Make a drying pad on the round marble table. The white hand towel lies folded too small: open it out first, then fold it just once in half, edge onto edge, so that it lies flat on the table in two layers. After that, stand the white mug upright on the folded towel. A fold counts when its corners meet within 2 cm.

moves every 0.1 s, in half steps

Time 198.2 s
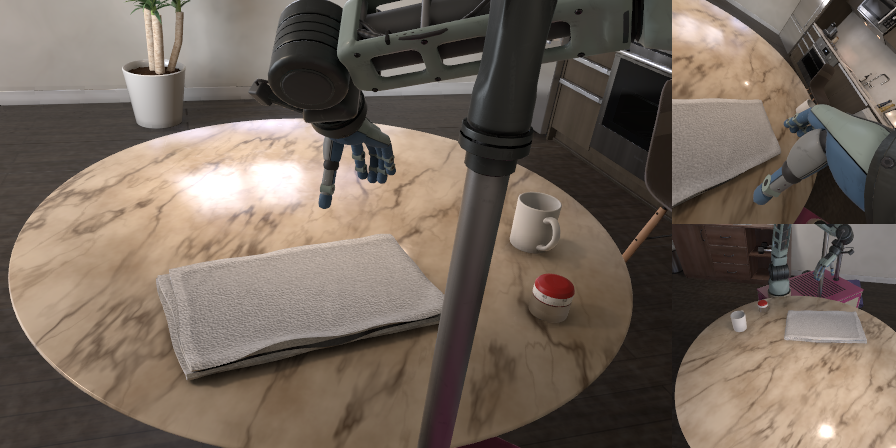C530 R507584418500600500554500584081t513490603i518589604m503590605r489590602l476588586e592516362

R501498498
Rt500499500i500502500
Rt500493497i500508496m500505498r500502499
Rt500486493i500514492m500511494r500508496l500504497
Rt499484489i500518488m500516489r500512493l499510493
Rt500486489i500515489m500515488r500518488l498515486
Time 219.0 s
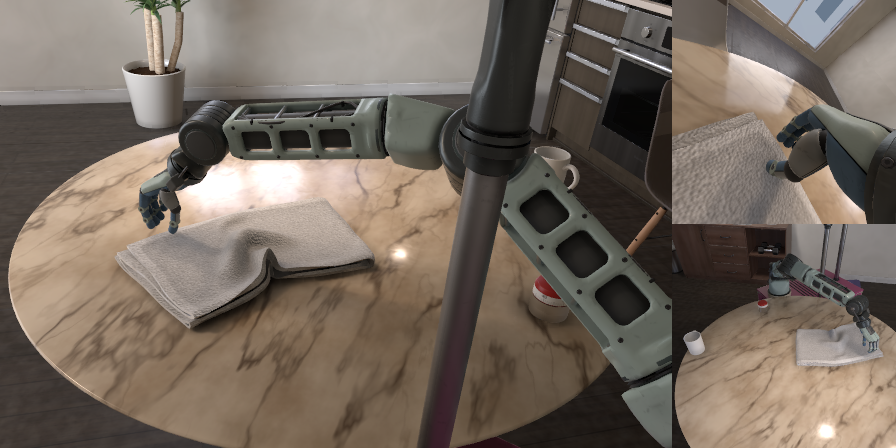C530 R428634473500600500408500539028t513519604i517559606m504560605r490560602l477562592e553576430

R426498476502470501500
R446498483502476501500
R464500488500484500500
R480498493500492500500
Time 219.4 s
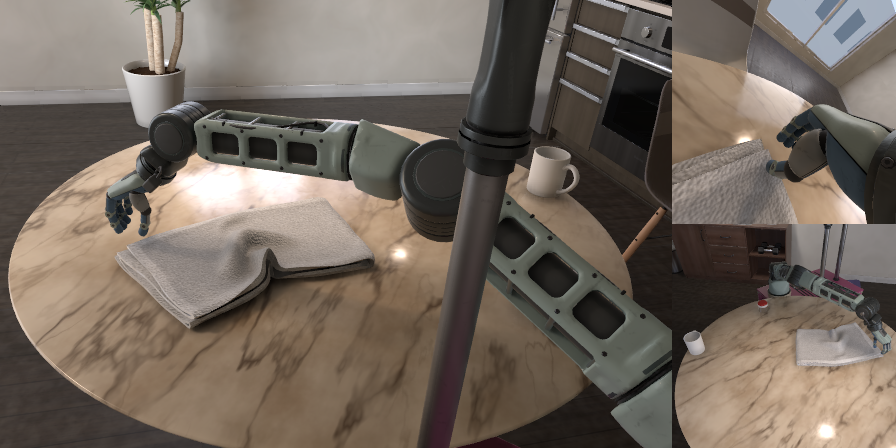C530 R417634470500600500403500523028t513519604i517559606m504560605r490560602l477562592e541589427

hold
hold
hold
R505516496t500496500i500504500m500504500r500504500l500504500
R510534497
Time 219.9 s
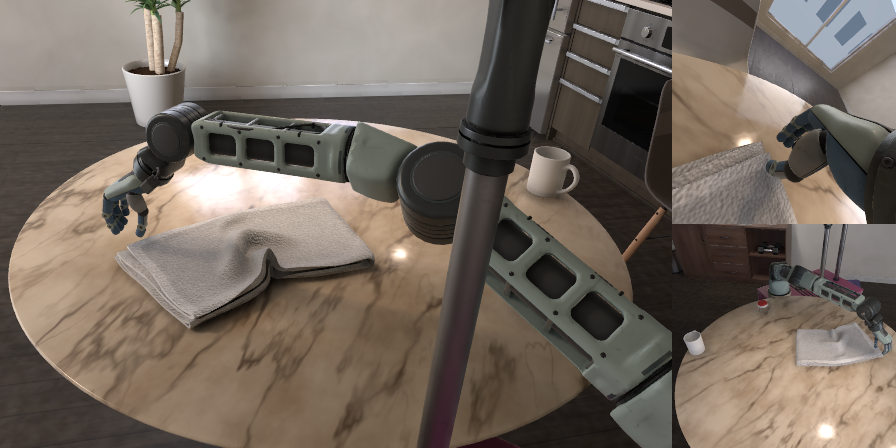C530 R417635469500600500403500523029t513519604i517560606m504561605r490561602l477563592e540590427

R508532499
R502522497
R500518497
R501514498
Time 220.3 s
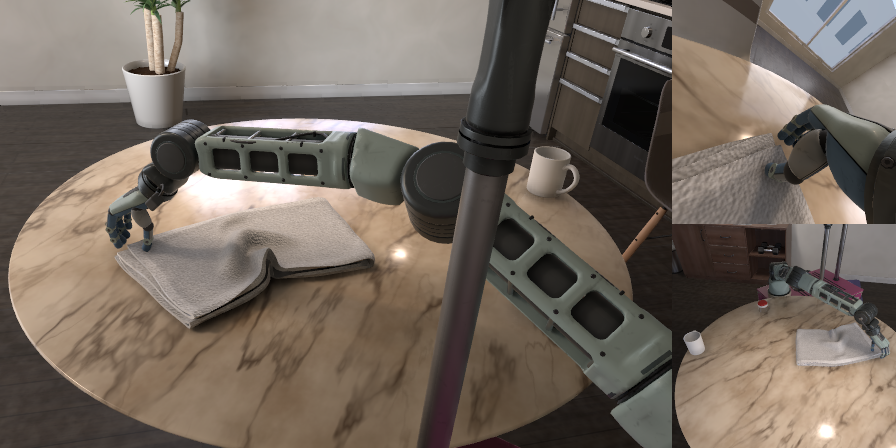C530 R418641469500600500403500523035t513516604i517563606m504564605r490564602l477566592e542591429

R501508498
R501502498
hold
Rt500499501
Rt500504501i500495500m500496500r500496500l500497500
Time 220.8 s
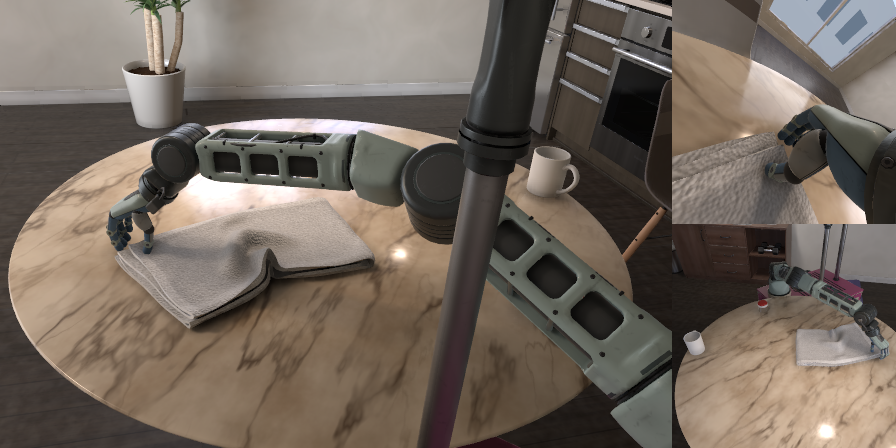C530 R418643469500600500403500523035t513516604i517563606m504564605r490564602l477566592e542591429

Rt500505500i500494500m500495500r500495500l500496500
Rt500505500i500494500m500495500r500495500
Rt500506500i500494500m500495500r500495500l500496500
Ri500494500m500495500r500495500l500496500
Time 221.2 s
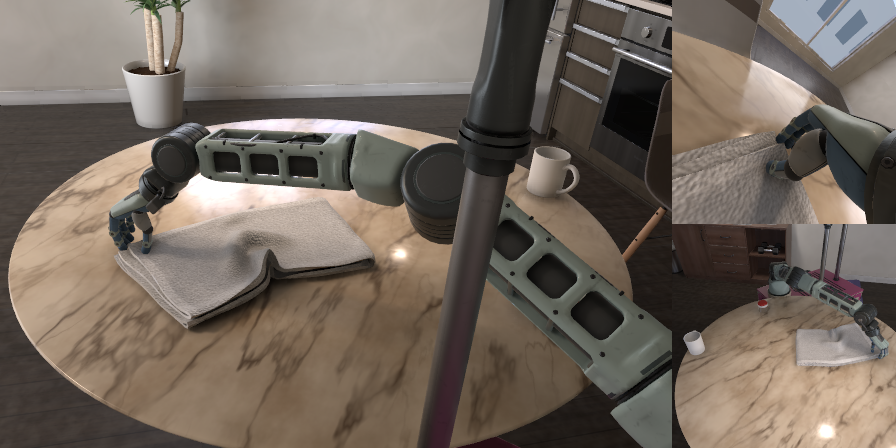C530 R418643469500600500403500523026t512519605i517556606m504558605r490558602l477562592e542591429

Rt500506500i500494500m500495500r500495500l500496500
Rt500507500i500494500m500495500r500495500l500495500
Ri500494500m500495500r500495500l500495500
Rt501508499i500493500m500495500r500495500l500494500
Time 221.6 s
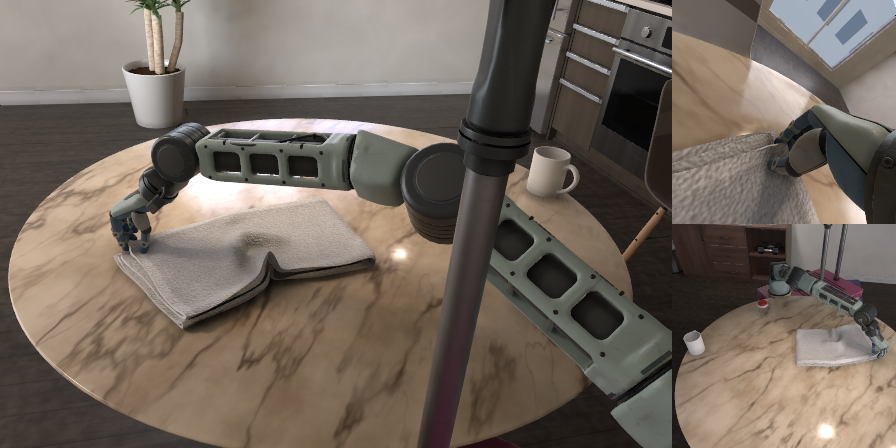C530 R418643469500600500403500523014t512523605i517548606m504551605r490551602l477555592e542591429

Rt501509499i500493500m500495500r500495500l500494500
Rt501509499i500493499m500495500r500495500l500494500
Ri500492498m500495500r500495500l500494500
Rt500503499m500494500r500495500l500494500
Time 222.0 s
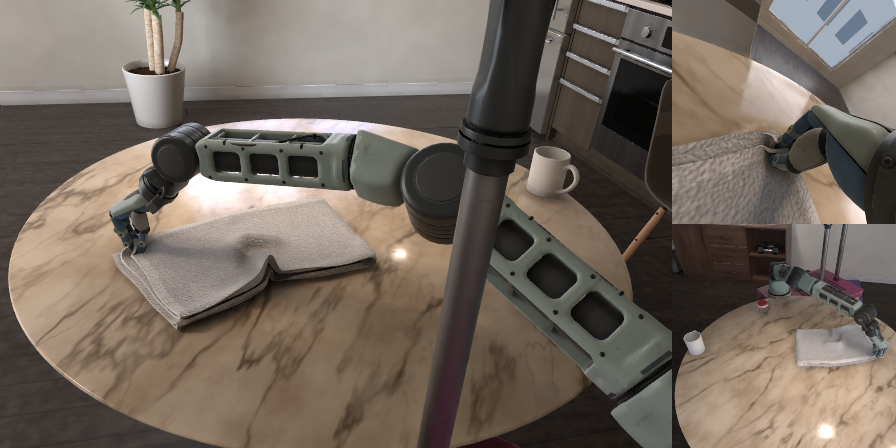C530 R418643470500600500403500523005t512527606i518543606m504545606r490545602l476547592e542591429

Rm500494500r500494500l501494500
Rm500494500r500494500l501494499
Rt501511497i499495498m500498498
Rt502525491i498488495m500496496l500497500
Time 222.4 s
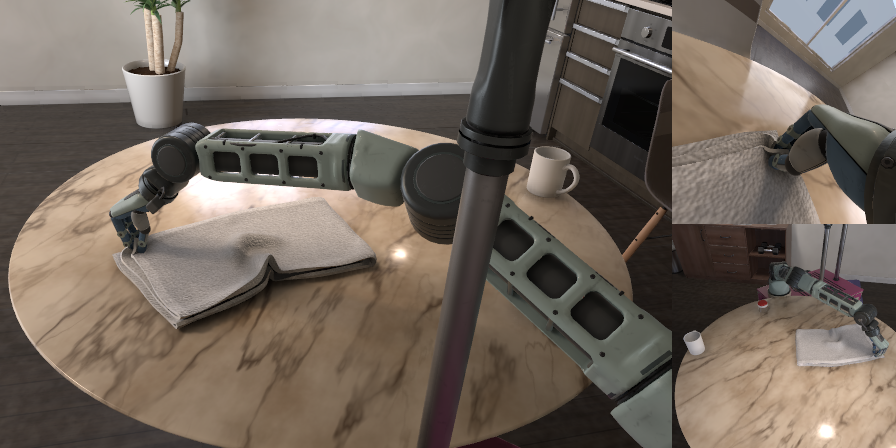C530 R418643470500600500403500523003t512527605i518542606m504541605r490539603l477541591e542591429

Rt504536483i498482491m501493495
R501498498t506537480i498479489m501491495
R508484503i500479489
R517468507t505536480
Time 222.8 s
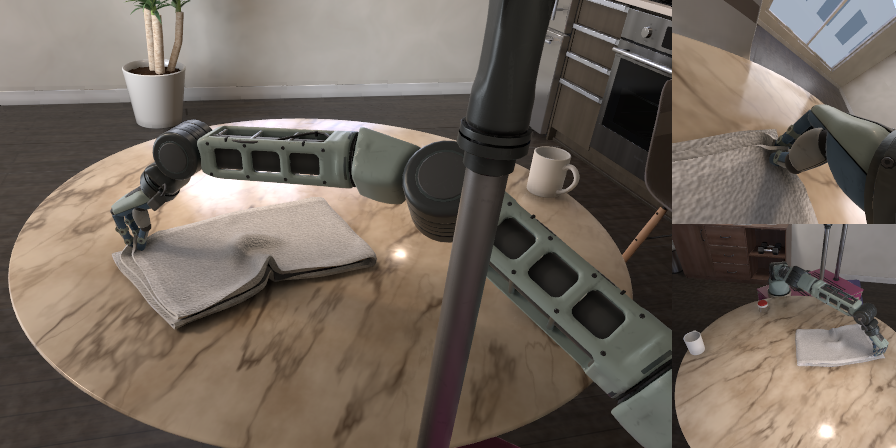C530 R419641470500600500403500523000t513530605i518543606m507542605r490539603l477540592e542590429

R523456509e523482512
R525452511
R520458507
R516466505
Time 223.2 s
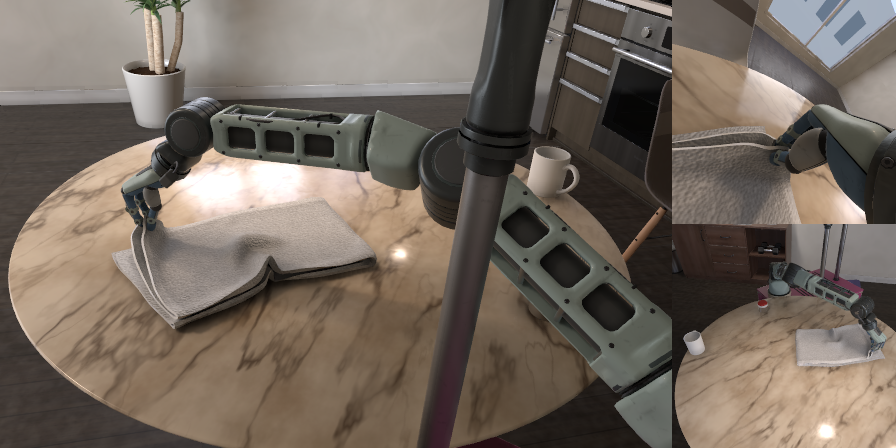C530 R424632472500600500403500523000t513530605i518543606m507542606r490539603l477540592e547586431

R509480502
hold
hold
hold
R494514495
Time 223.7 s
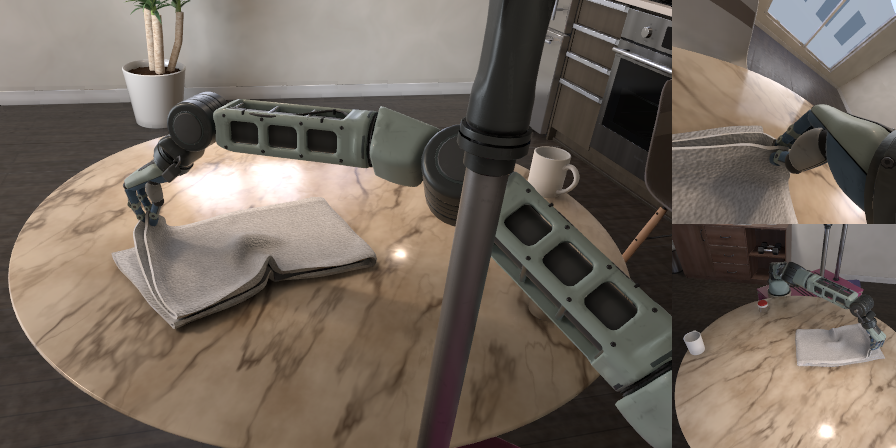C530 R424631473500600500403500523000t513530605i518543606m507542606r490539603l477540592e548585431

R487530491
R485534487
R488528489t504535482i497479490
R493516492t503526488i498486494m497495497r499504500l499504500
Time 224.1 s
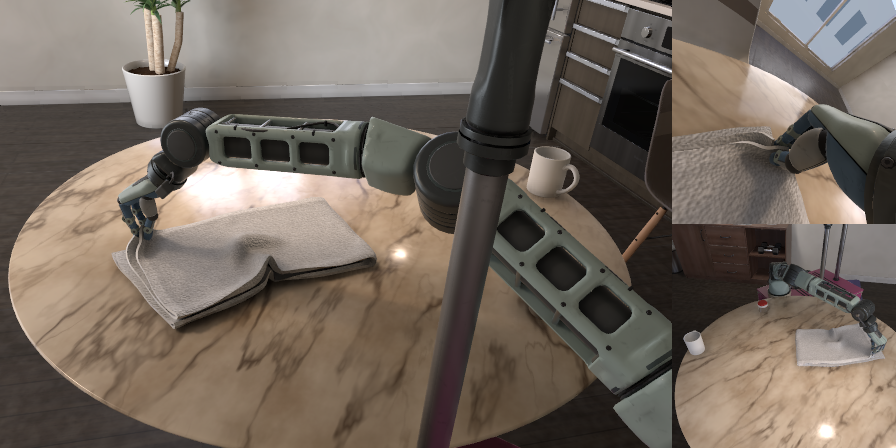C530 R421638471500600500403500523000t513530605i518543606m507542606r490539603l477540592e545588431

Rt501508496i500501498m496507500r500509500l498513501
Rt500495500i499512500m498511500r499515500l500515501
Rt499492500i499514500m499511499r500511500l500512500
Rt500490501i498512499m499509500r501507499l501505499
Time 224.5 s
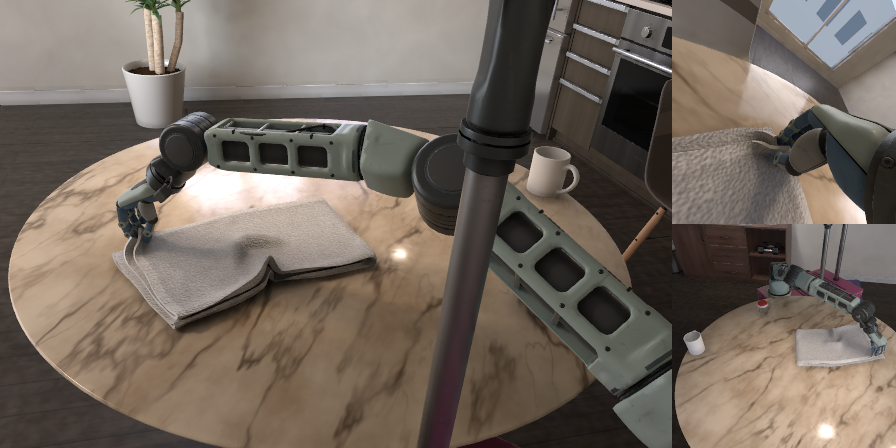C530 R421638471500600500403500523012t513528604i518552606m504552605r489551602l476554593e545588431

Rt500495501i499505500m499504500r501505500l501504499
Rt500499500i499500500m500501500
Ri500498500
hold
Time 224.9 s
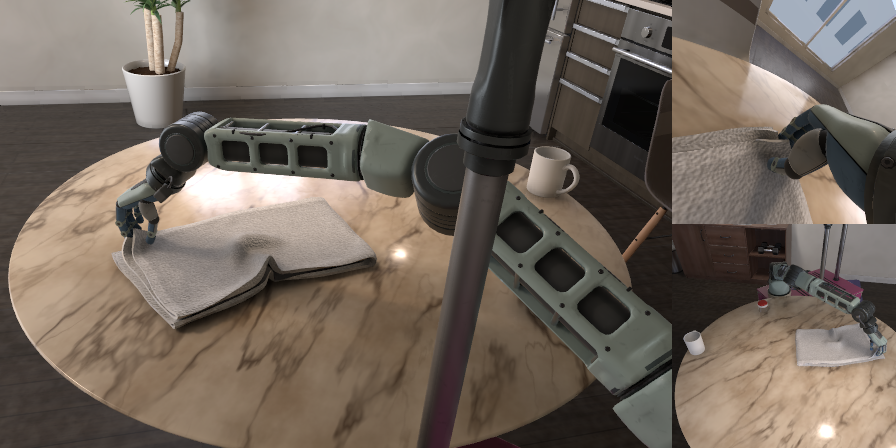C530 R421638471500600500403500523020t512523604i517556605m504556605r490556602l477558592e545588431

hold
hold
R501492498t500493500i500507500m500507500r500507500l500507500
R501488498
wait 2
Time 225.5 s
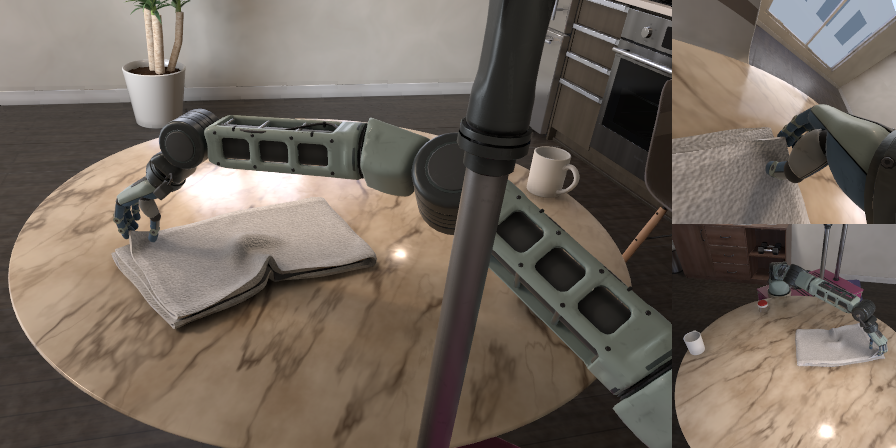C530 R421637471500600500403500523033t512517604i517562605m503562605r490563602l477564592e545588430

hold
hold
hold
R501500498t500505500i500495500m500495500r500495500l500496500
R501502498
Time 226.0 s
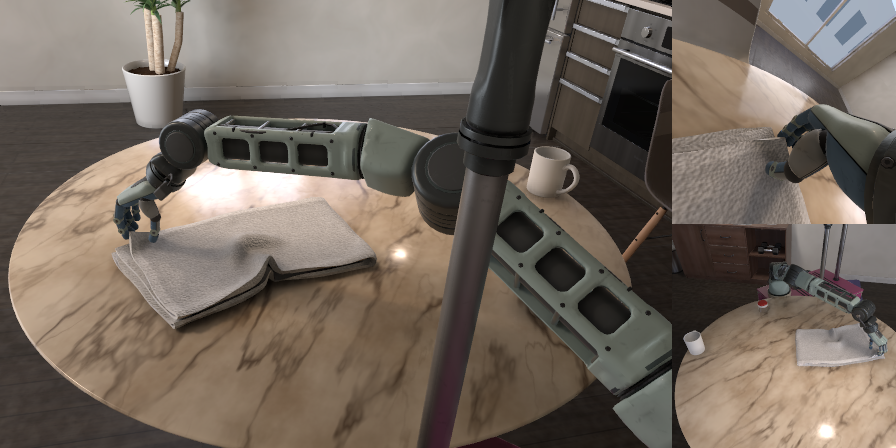C530 R421638471500600500403500523029t512519604i517560605m503560605r490561602l477563592e545588430

R501504498t500505500i500495500m500495500r500494500l500496500
R500504497t500504500i500495500m500495500r500494500l500495500
R501504498t500504500i500495500m500495500r500494500l500495500
R501504498t500504500i500495500m500495500r500494500l500495500
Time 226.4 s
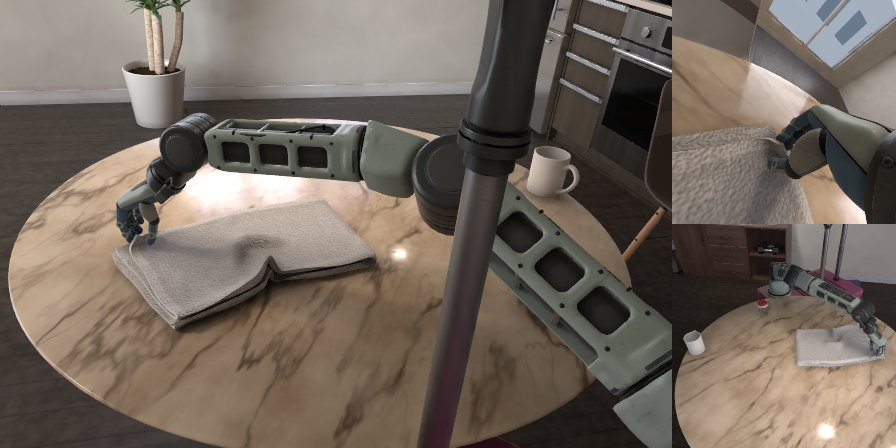C530 R421639471500600500403500523018t513524604i517554605m504554605r490553602l477557592e545588431

Rt500504500i500495500m500495500r500494500l500494500
R501496498t500504500i500495500m500495500r500494500l500494500
R507484500t500504500i500495500m500495500r500494500l500494500
R515472503t500504500i500495500m500495500r500494500l500494500
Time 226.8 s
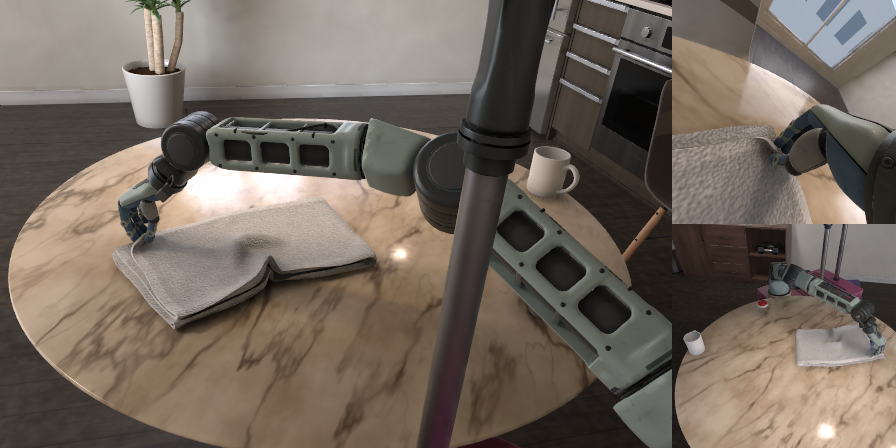C530 R422637471500600500403500523007t513528604i517548605m504548605r490546603l476550592e546588431

R521464505t500504500i500495500m500495500r500494500l500494500
R522462507t500505500i500494500m500495500r500494499l501494500
R518466506t500505500i500494499m500494500r500495499l501494500
R512474504t500506499i500493498m500494499l501495500
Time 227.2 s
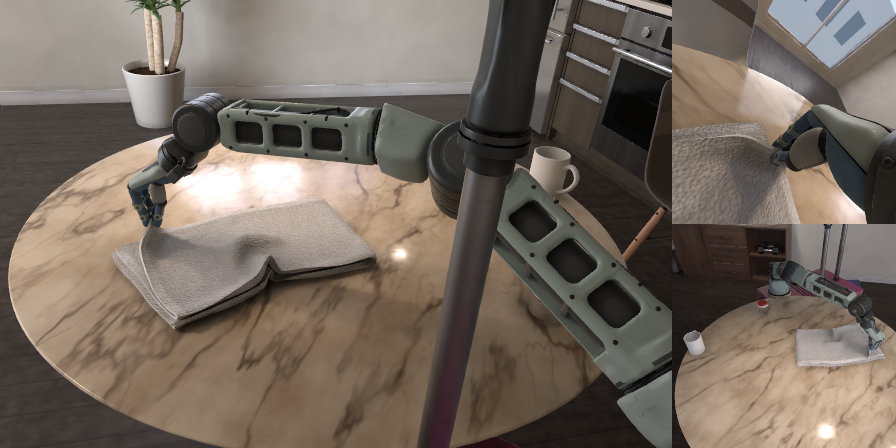C530 R426631473500600500403500523002t513530605i517544606m503544606r490540602l477543592e550583432

R507486500t500507499m500494499
R504492498t501517494i499491497m500494497
Rt503530486i498485493m501491494
Rt505539478i498479489m502488492
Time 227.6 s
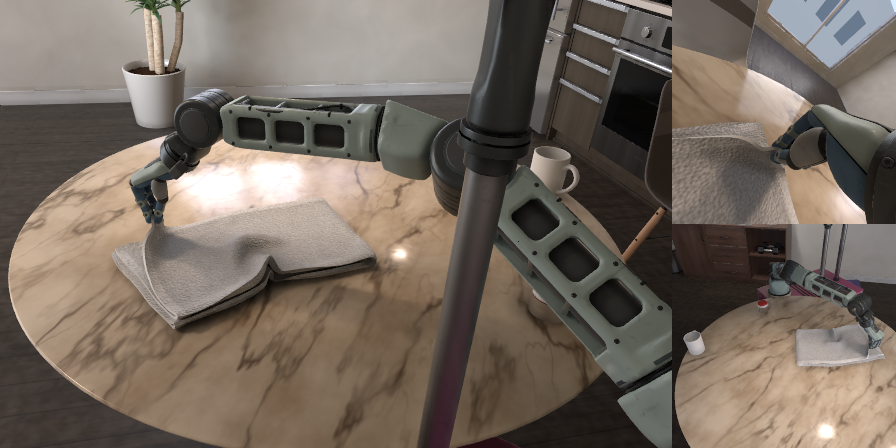C530 R427629473500600500403500523000t513533605i518543606m503543607r490538602l477540592e551582432

Rt505536479
Ri497479489
Rm503489494
hold
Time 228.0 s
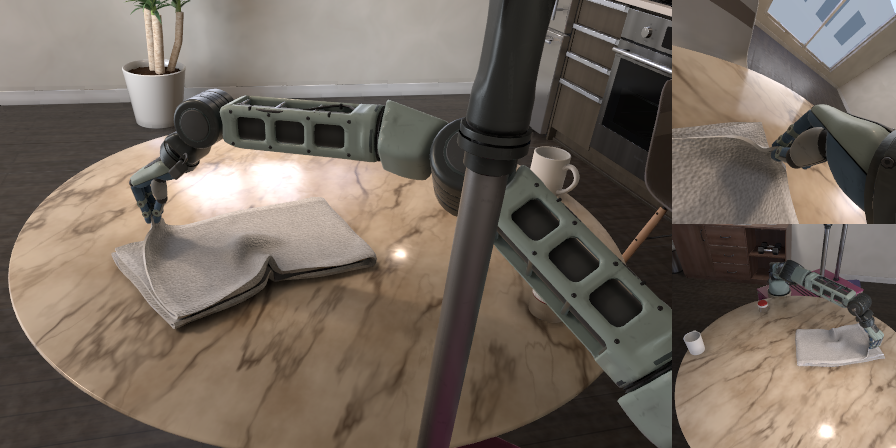C530 R427629473500600500403500523000t514535604i518543606m503542606r490538602l477540592e551582432

R511490495
R530478492500504503500
R554462487500510503500
R572450483500512503500e582422500
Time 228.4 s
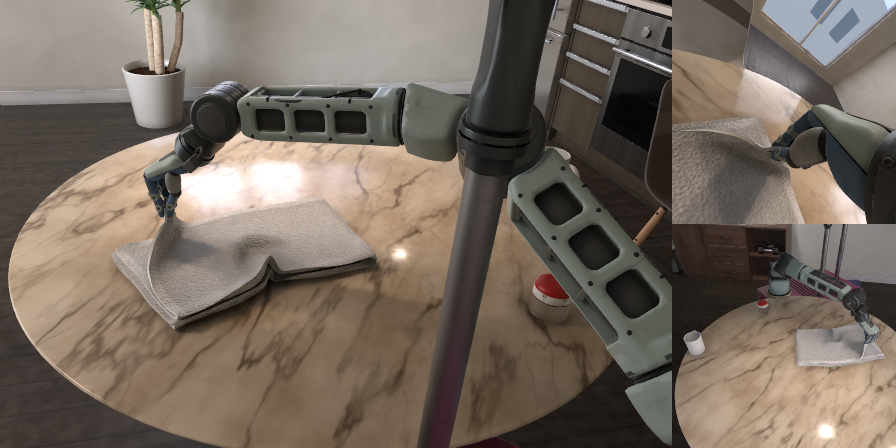C530 R435624471498600501404498528000t514535604i518544606m504542606r490538602l477540592e558574432

R581442480502514504500e589414491
R589440481502516504500
R593436479500516503500
R591438480500514503500
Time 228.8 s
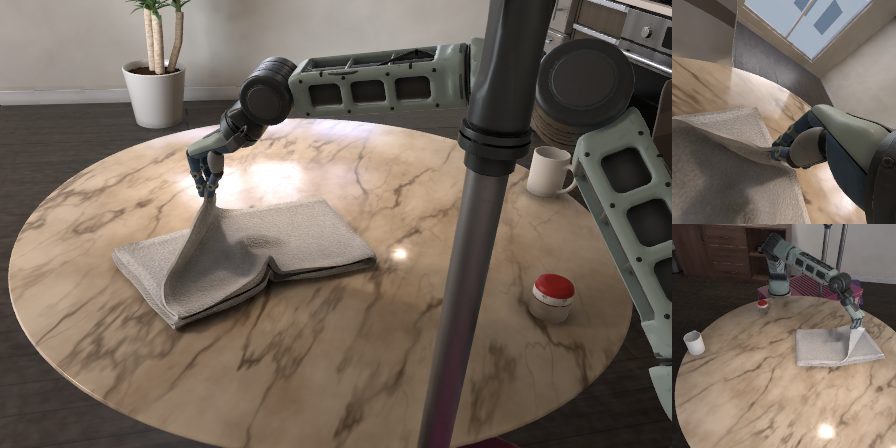C530 R454611468495600502408495538000t514535604i518543606m504542606r490538602l477540592e578554428

R590438482500514503500
R593438484500516503500
R594442490502516504500e579436446
R595444495503516502500
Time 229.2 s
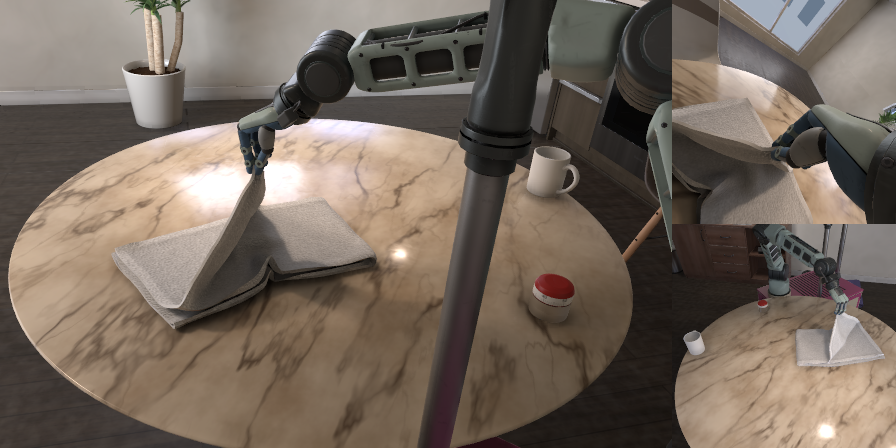C530 R475599465493600504413492549000t514535604i518544606m504542606r490538602l477540592e596538416

R594444500502516501500
R594446504500518503500
R596450511502522504500
R597450514503522502500
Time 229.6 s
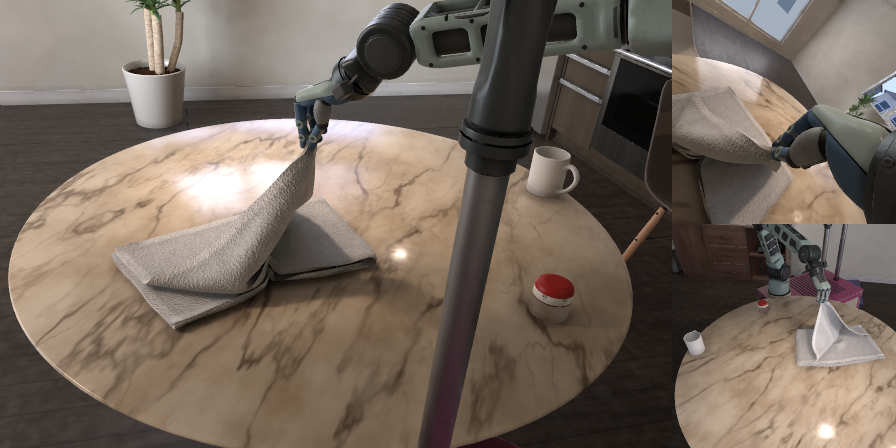C530 R493589467491599507420489560000t514535604i518544606m504542606r490538602l477540592e610527401

R597452519503520502500
R597456524503520502500
R595458525502522501500e537478443
R596456528502522501500e533480445
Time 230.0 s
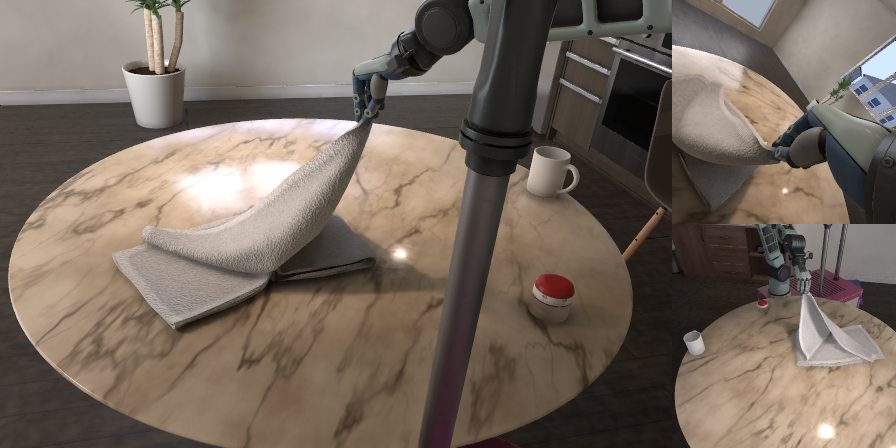C530 R517578473491599510433486573000t514536604i518544606m504542606r490538602l477540592e620520387

R597462534503522502500e526484447
R594470537503522502500
R592480547503522502500
R588488559504524501500
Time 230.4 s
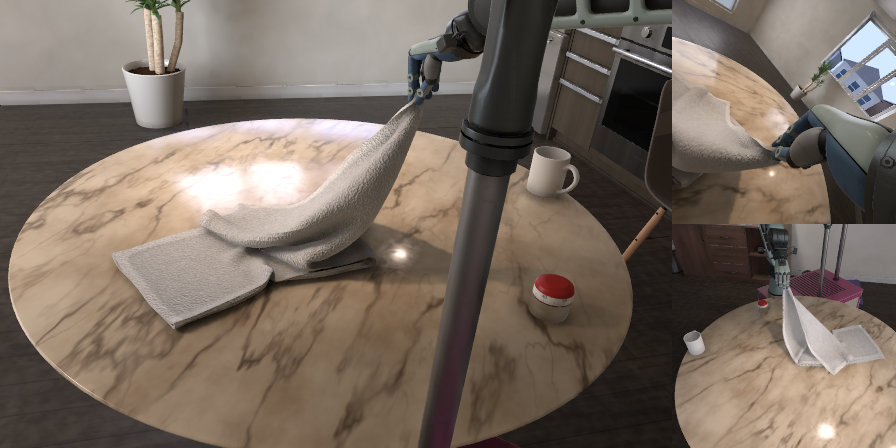C530 R538573483491599514446483583000t514536604i518544606m504542606r490538602l477540592e625517377

R579502568504522501500
R570514574504516501500
R562528581503514502500
R550536581503514502500
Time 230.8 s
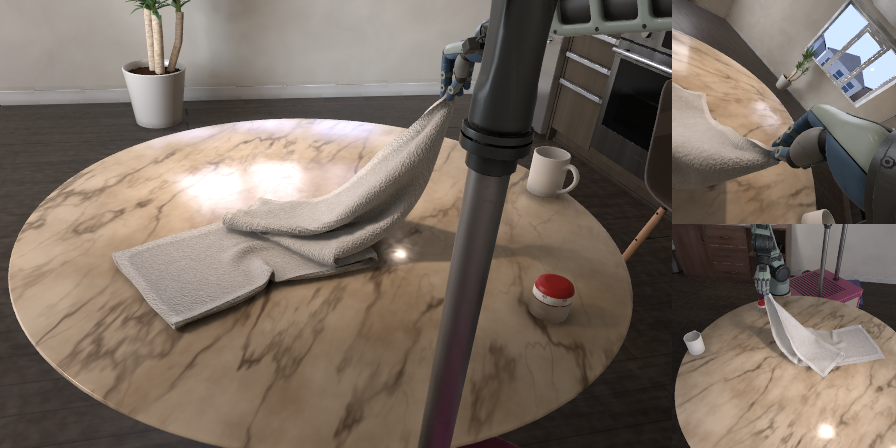C530 R553577501491598518458480588000t514536604i518544606m504542606r490538602l477540592e627519383

R545542585504512501500e510526564
R539546586504512501500e508530568
R536548586504512501500
R535548585504512501500
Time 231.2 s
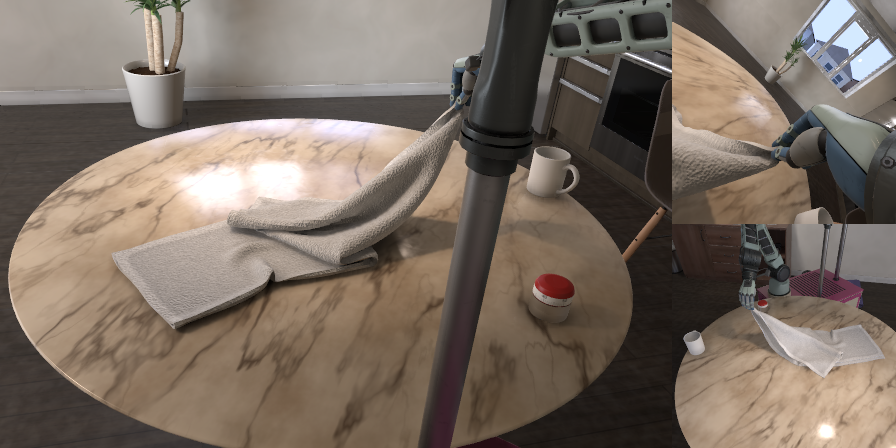C530 R561586518492598521465478591000t514536604i518544606m504542606r490538602l477540592e629526398

R536550586504514501500
R533550586504512501500
R527552585504512501500
R525556585504512501500
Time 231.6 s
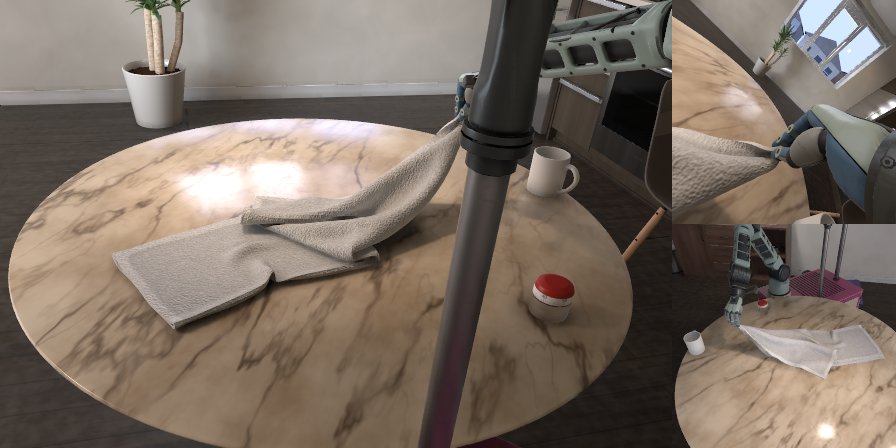C530 R569600540494597524475475594000t514536604i518544606m504542606r490538602l477540592e626534412

R520556584504510501500e485552571
R519558586503510500500
R515560585500510500500
R510560582500508500500
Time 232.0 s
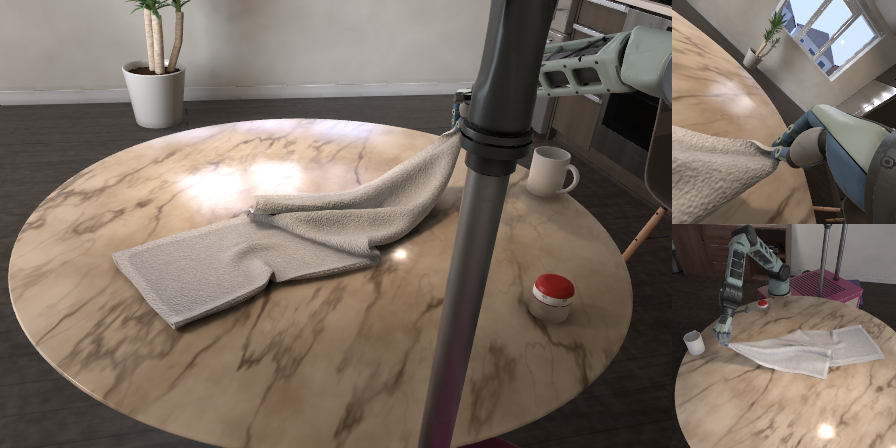C530 R572612557495597525481475595000t514536604i518544606m504542606r490538602l477540592e623547429

R510562582503508500500
R504564582503510500500
R501566583500510500500
R502566581500508500500
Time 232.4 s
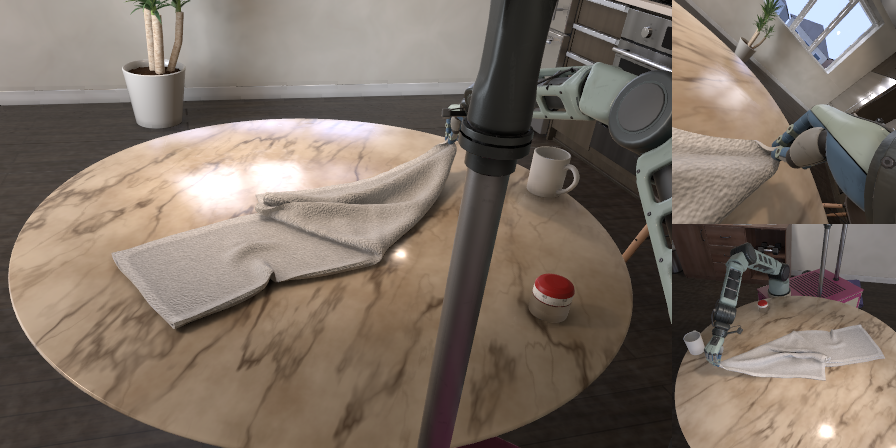C530 R573626576497597525487475596000t514536604i518544606m504542606r490538602l477540592e617566444

R504564580503508500500
R502556571503508500500
R503546560500506500500
R502534544500504500500
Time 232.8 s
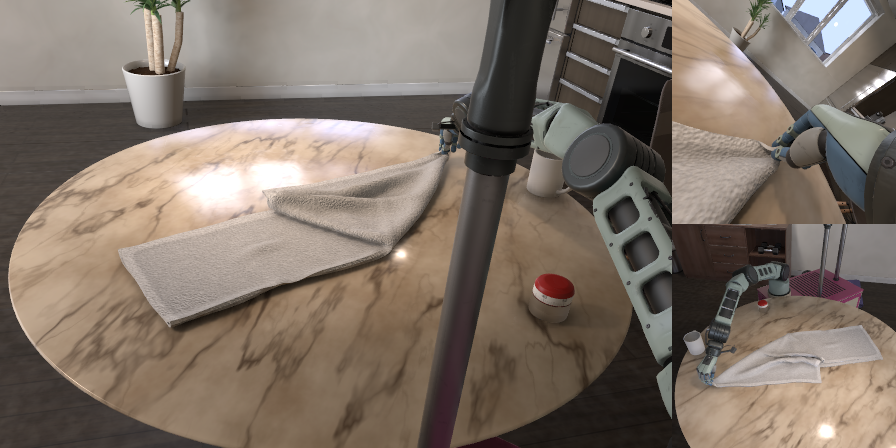C530 R574640592498597525492475596000t514536604i518544606m504542606r490538602l477540592e610590456

R501518526
R500506510503502500500
hold
hold
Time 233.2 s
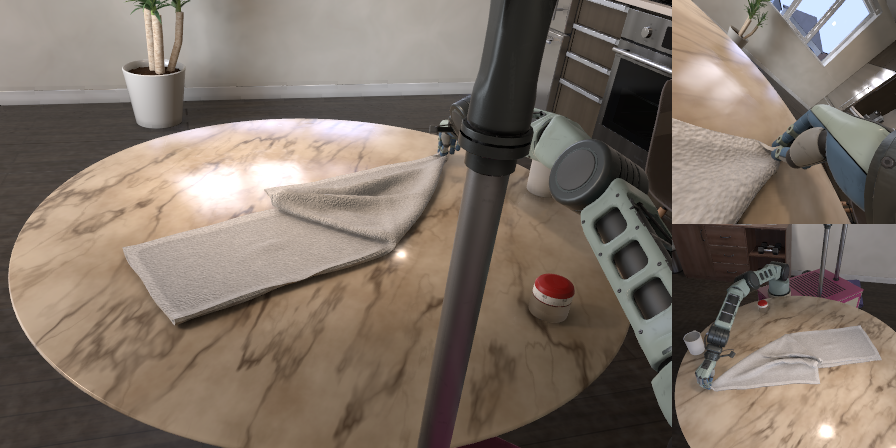C530 R574643596499597526494474596000t514536604i518544606m504542606r490538602l477540592e607597458

R501496498
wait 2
Rt504532480
Rt502523487i498486493m500495496r499505501l499504500
Rt500500498i500505500m499510500r499512501l497515501
Rt498481500i499516500m499518500r500520501l498523500
Rt498477501i497519500m499520500r500520500l500518500
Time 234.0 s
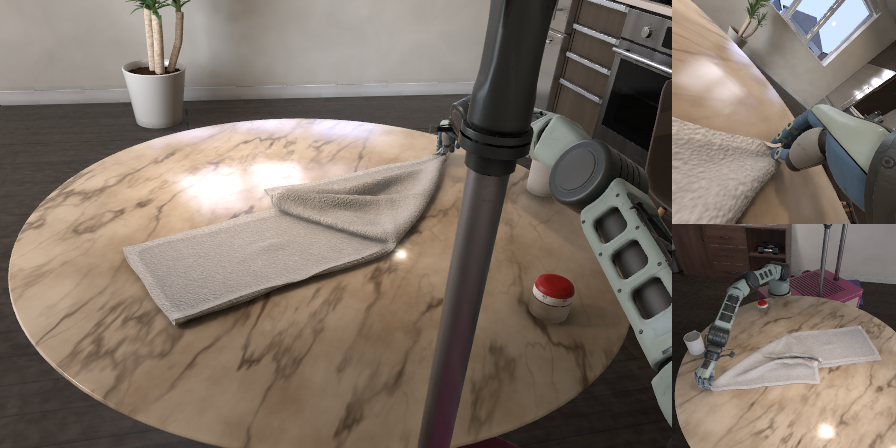C530 R574643596499597526494474596005t514533603i519549606m504551606r489550603l475553593e608597458

Rt499478501i498516499m500513500r501513499
Rt500491500i499508499r500507499l502506499
Rt500498500i500502500
hold
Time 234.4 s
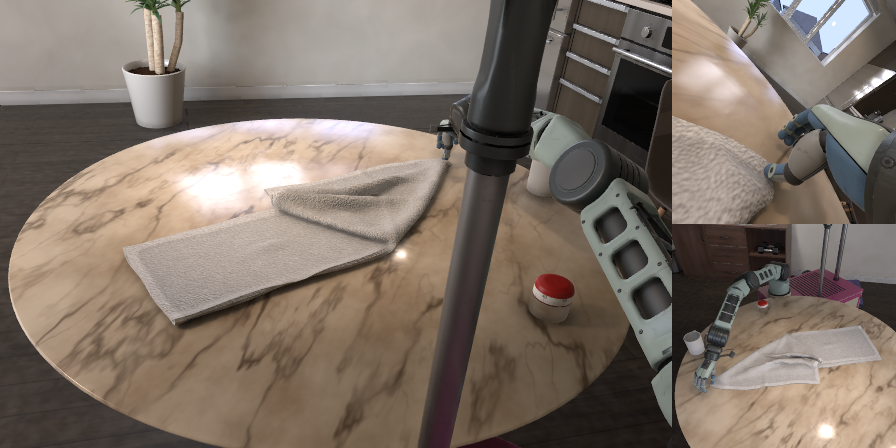C530 R574643596499597526494474596037t513514604i518564605m503564606r489563602l476564592e608597458

Rr500501500
R500494497t500501500
R500478493
R501456488
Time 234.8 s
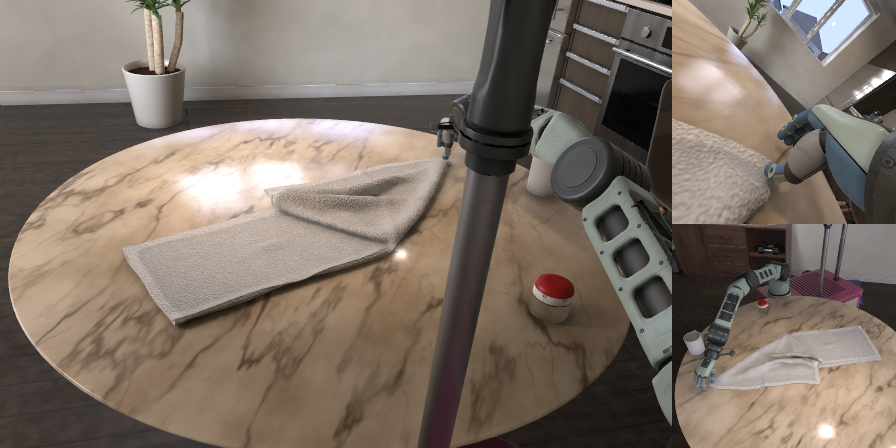C530 R574641595499597526494474596036t513515604i518564606m503564606r489564602l477566592e608596458

R499440484
R491436481500498500500
R471446472497492500500
R448456462494484498500e507468488
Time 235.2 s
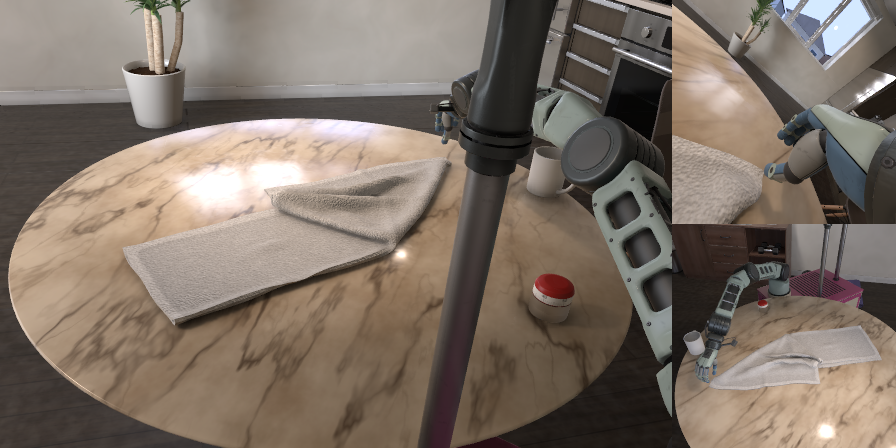C530 R570628590498597525489475596036t513515604i518564606m503564606r489564602l477566592e609587455

R429470455492476497500
R418480452491474498500
R411482449491474498500
R411484449492474497500
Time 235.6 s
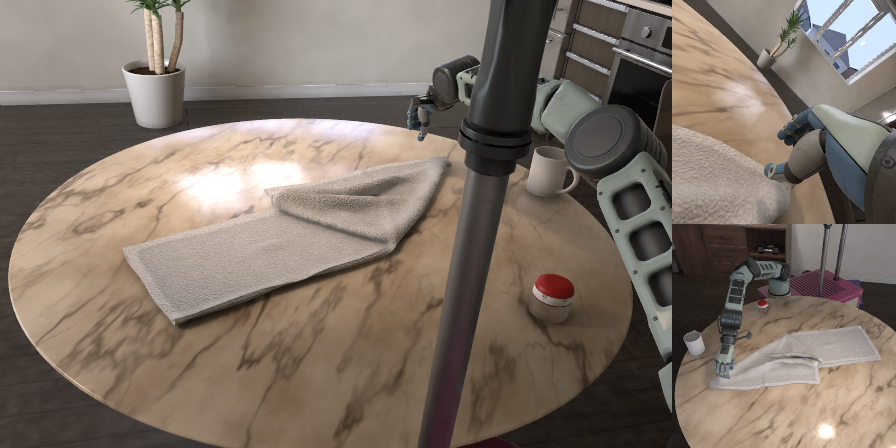C530 R551624579496598518470482594036t513515604i518564606m503564606r489564602l477566592e607582452

R413486449491474498500
R411486449491472498500
R409492448492472497500
R410498447492472497500
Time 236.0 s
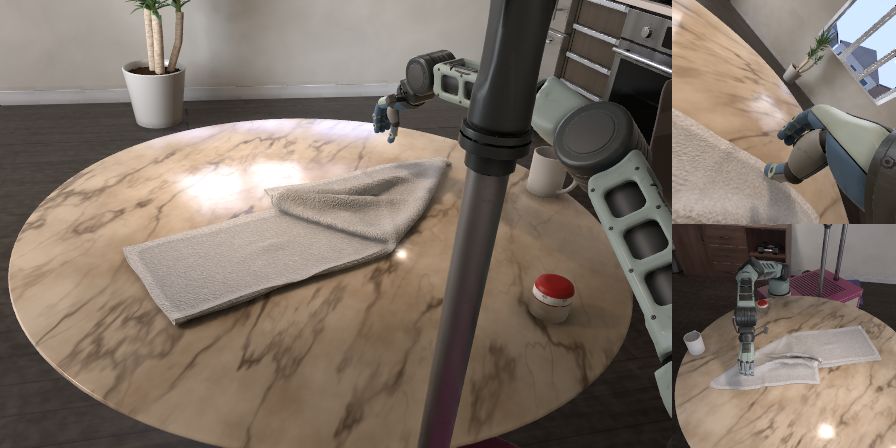C530 R532623568495599511451488586036t513515604i518564606m503564606r489564602l477566592e602581451

R413502449494470498500
R410506447495468496500
R415510447495470496500e472520504
R415514447497468498500
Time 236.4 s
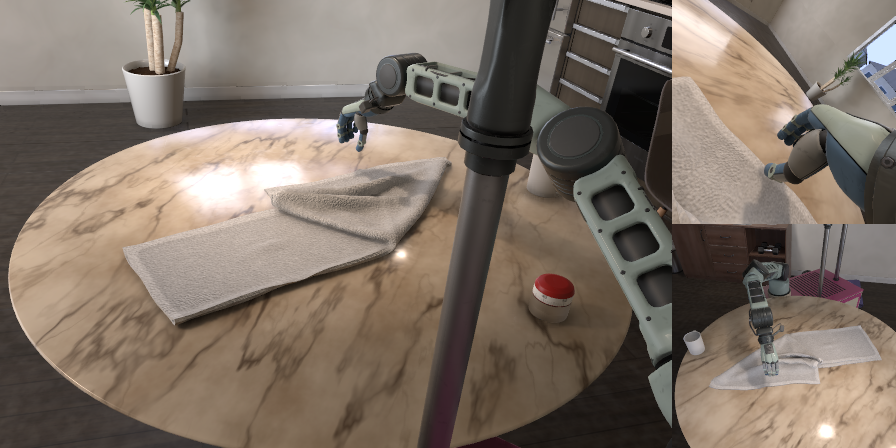C530 R515625558496600506434493575036t513515604i518564606m503564606r489564602l477566592e596583452

R416518448497468498500
R412516448498468496500
R412516448498468496500
R415518447497468498500
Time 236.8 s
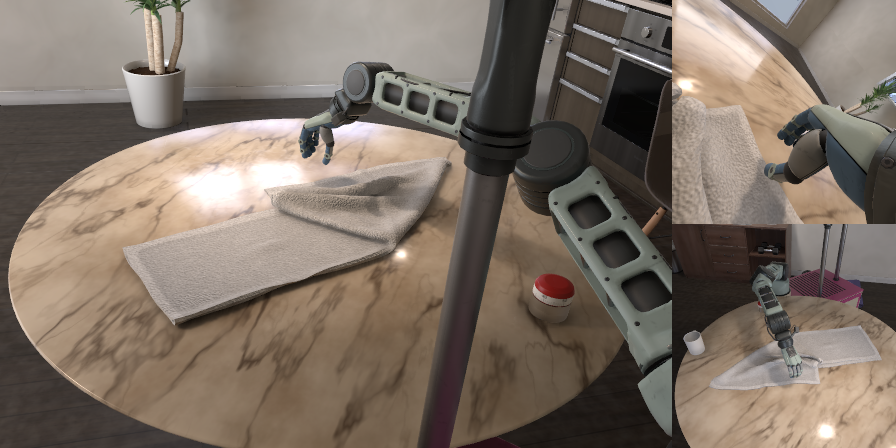C530 R495629547498600503417496556036t513515604i518564606m503564606r489564602l477566592e585589452

R422516450497472498500
R430514456497476498500
R445510467497480498500
R462506474498484499500
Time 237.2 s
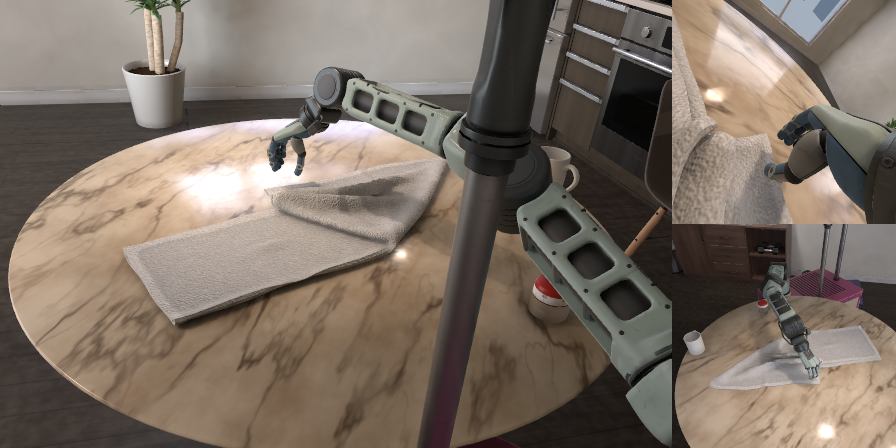C530 R480633538499600500408499539036t513515604i518564606m503564606r489564602l477566592e572597450

R481502486
hold
hold
hold
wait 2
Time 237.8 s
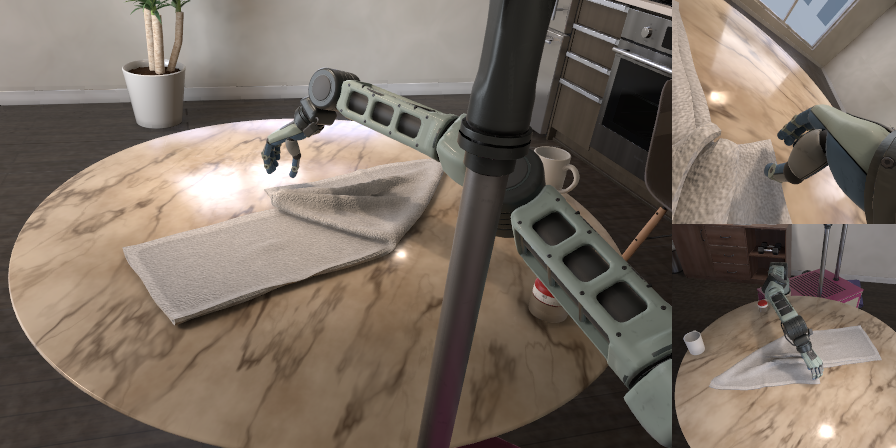C530 R478634536499600500407499536036t513515604i518564606m503564606r489564602l477566592e570598449

R502494497
hold
hold
hold
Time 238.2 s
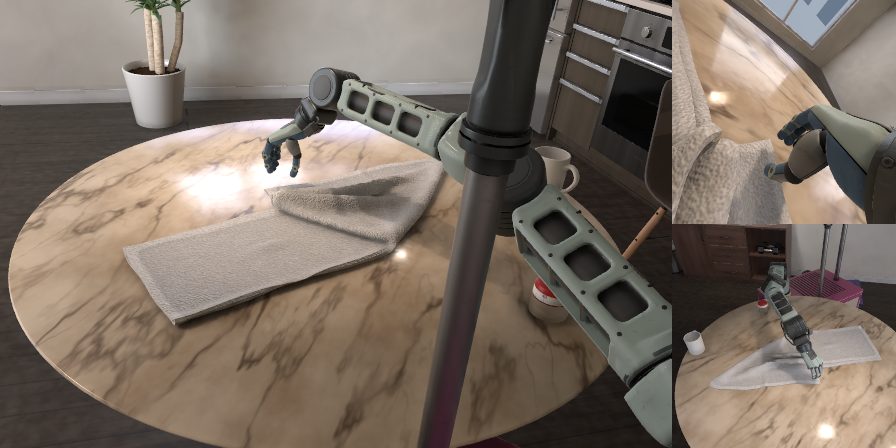C530 R478634536499600500407499536036t513515604i518564606m503564606r489564602l477566592e570598449

R502514494t500498500i500503499m500502499r500502500l500502500
R502532491
R502538491t500498500i500502500m500502500l500502500
R500534490
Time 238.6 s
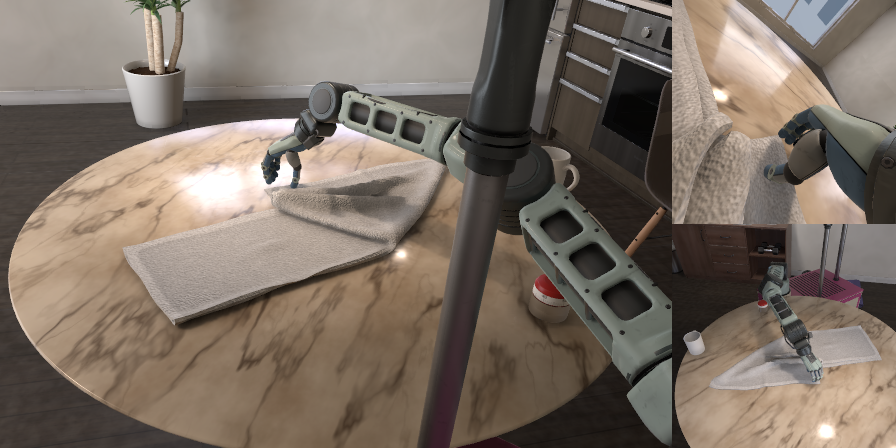C530 R478641535499600500407499536040t513513604i518566605m503566605r489566602l477568592e574598451

R502524494
R502516497
R501514496e505512506
R501510496
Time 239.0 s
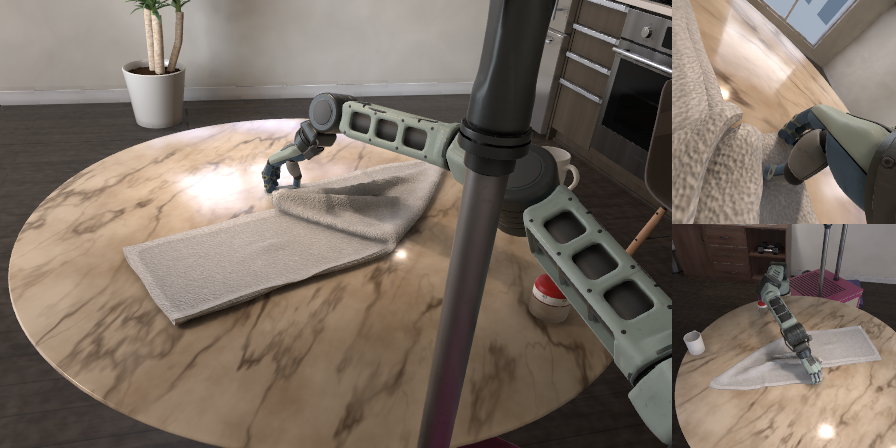C530 R478645534499600500407499536041t512513604i518566606m503566605r489566602l477568592e576599452

R500506497
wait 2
Rt500505500i500495500m500496500r500496500l500496500
Rm500495500r500495500l500495500
Rt500505500i500495500
